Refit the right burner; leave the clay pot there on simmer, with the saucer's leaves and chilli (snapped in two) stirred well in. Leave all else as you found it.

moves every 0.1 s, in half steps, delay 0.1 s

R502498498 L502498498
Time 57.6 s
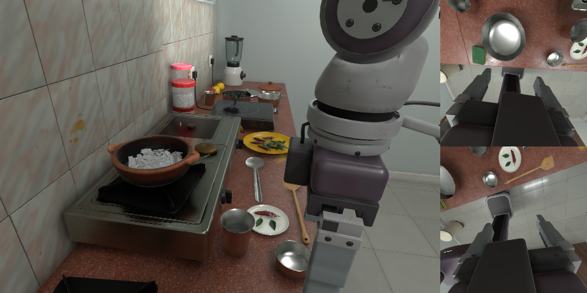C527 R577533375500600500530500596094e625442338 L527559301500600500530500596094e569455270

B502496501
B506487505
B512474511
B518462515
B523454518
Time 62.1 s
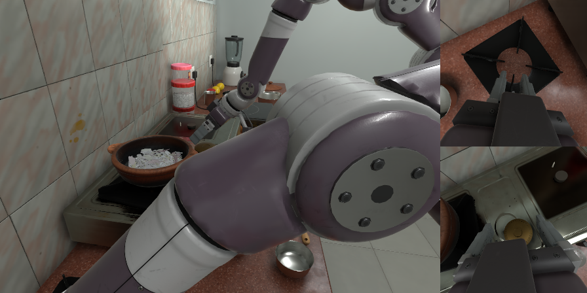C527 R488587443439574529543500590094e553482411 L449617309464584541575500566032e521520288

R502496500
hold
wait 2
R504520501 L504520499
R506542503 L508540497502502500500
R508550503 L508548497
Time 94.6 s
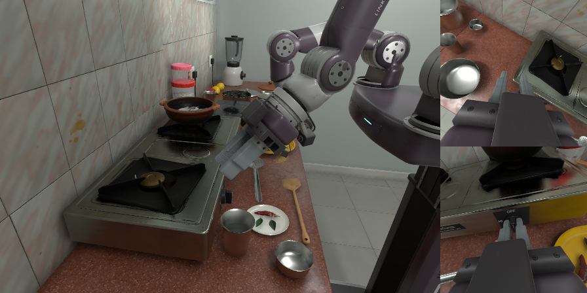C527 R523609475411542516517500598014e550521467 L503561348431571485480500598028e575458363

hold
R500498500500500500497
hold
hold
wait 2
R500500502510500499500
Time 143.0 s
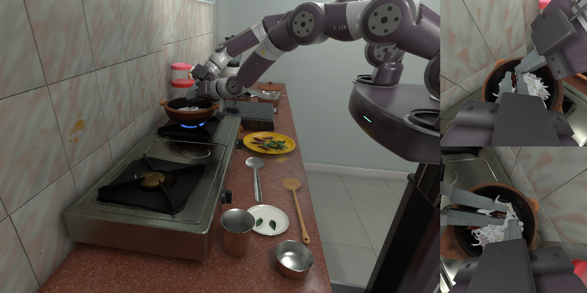C527 R471575500438571465423456547000e565506492 L474570490427536558568539562013e556504421

hold
hold
hold
R504494499 L503498496502498498500
R508470501 L503498496511494491500
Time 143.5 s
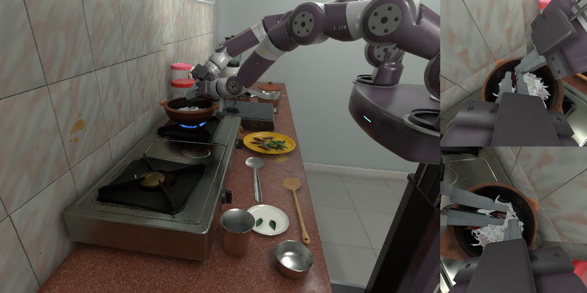C527 R471575500438571465423456547000e565506492 L474570490427536558568539562013e556504421

R514448502 L502498498520490485500
R516440502 L502498498529486478500
R514448502 L503498496534484472500
R508468501 L503498496530486476500
L503500496521490483521
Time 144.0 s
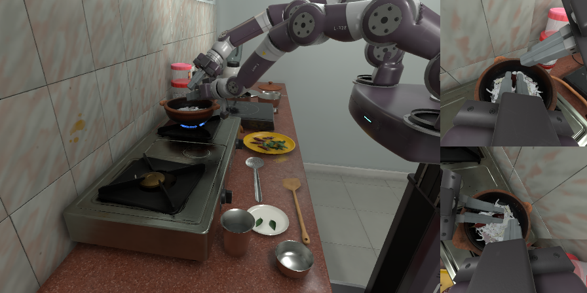C527 R474564501438570465424456547000e568497492 L474570490427536558565514575013e556504421

L502500498511494491500
L500498498505498497500
R503496496
hold
hold
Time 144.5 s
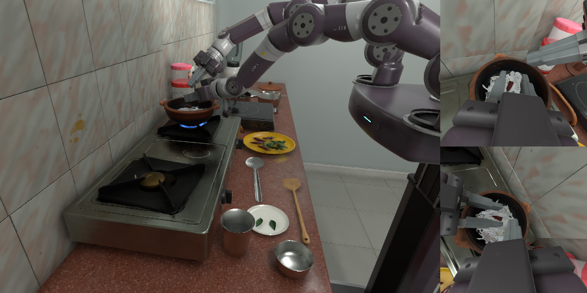C527 R474563501438571465423456547000e568497492 L473571490427536558562500579034e556504421

L503494496
L503474496
L503452496
L502444498
L503452492
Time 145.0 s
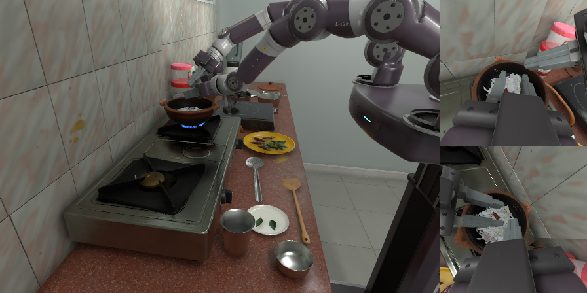C527 R474563501438571465423456547000e568497492 L474566489427536558562500578034e557500420

L509470465498498498500
R505498493498502498540 L514490431497494495500
R521502465493506491540 L518498402495490495500
R538508433488512482540 L523500382495488493500
R554512407486518474517 L526500374495486491500
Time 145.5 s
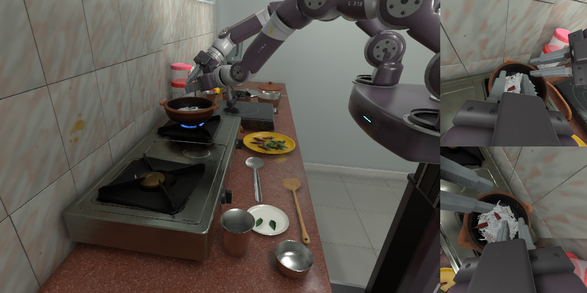C527 R474563500439571465423458548022e569495491 L476560480426538555560501580034e559488414

R562516390484520468500 L524500374493484491500
R565518386485522466500 L524502376493484491500
R565520386485522464500 L524504376493484491500
R566524388487520464500 L522504374495482491500
R566528388491518466500 L522502374495480491500
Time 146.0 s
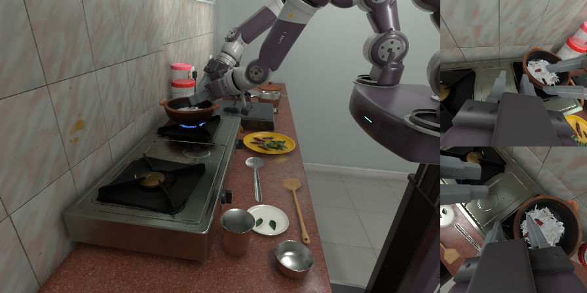C527 R490568471454581464428488568054e574483477 L483560444423547542548501588034e562475400

R566530388493516467500 L524502374495478491500
R566534388495516467500 L526502374495478489500
R564536390498518469500 L524502374495476489500
R564538392502516470500 L524502374495474489500
R563536394504516472500 L524502372497472490500
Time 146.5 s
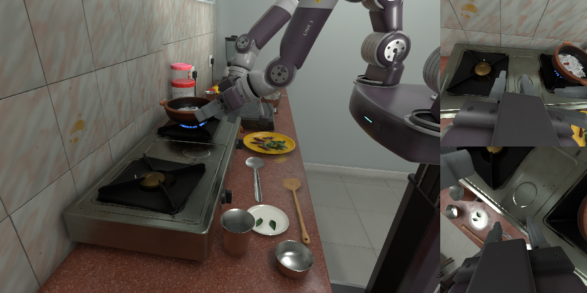C527 R507577441472590466441512580054e576478462 L490560411421555526531500595034e567467386

R565536396506514473500 L526500372497472490500
R563538396508514475500 L526500374497472490500
R563540396511514477500 L526502374497470490500
R561542399513514482500 L526502372497468490500
R560546401514516484500 L528500373499466490500
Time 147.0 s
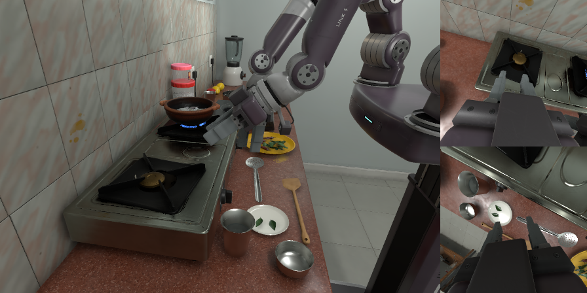C527 R523587413490596476456518588054e574480443 L496561378423563506507500600034e571462373

R558556405514518486500 L530498375499466490500
R553566412516522488500 L529500381499468490500
R539582435518528490500 L524500402499472492500
R526596457519532495500 L516498428499478494500
R515588480514530498500 L510498461
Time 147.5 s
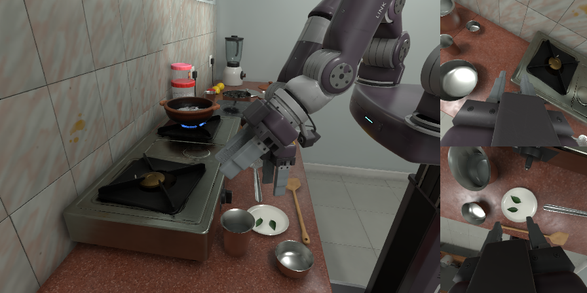C527 R536601390499599490473509596054e574493421 L503561349429569487482499598034e575459362

R506568497510524499500
R502538502504514501500
L502498502500498500500
R502500502
hold
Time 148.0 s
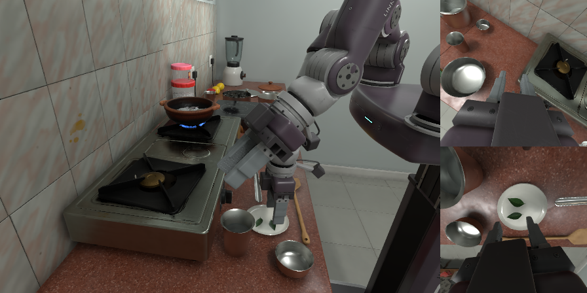C527 R539619386500600501494499600054e573507415 L504561342432571482475500597034e575459361

hold
hold
R499498504 L503496505
hold
R501498504
